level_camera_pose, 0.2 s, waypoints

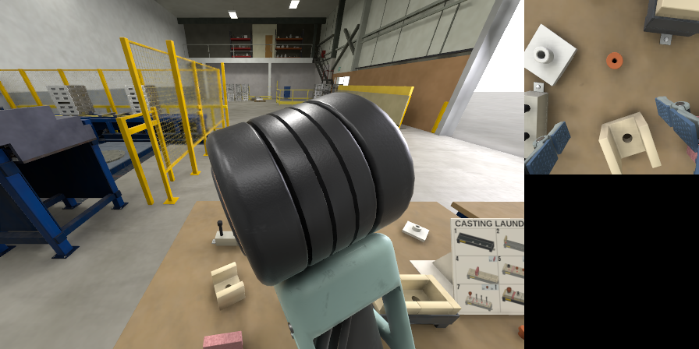R -29 509 403, 5 100 2, 37 0 -93, 120. Base. Camera 652, 0 46 89, 100 0 0
R493627351505600502537500407120 B500500500

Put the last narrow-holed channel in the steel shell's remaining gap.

R480630346501600501541500409120
